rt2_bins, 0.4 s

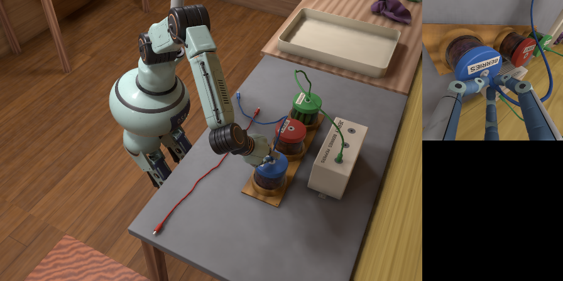R 521 -192 154, 31 64 -70, 33 62 71, 12, tips 0 -16 147, 13 4 147, -13 3 147. Base. Camera 775 -1044 1106, -34 61 -71, 88 48 0

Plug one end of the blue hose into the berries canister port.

0 128 129 124 128 128 128 255 128 128 128 128 128 128 128 128 128 128 128 128
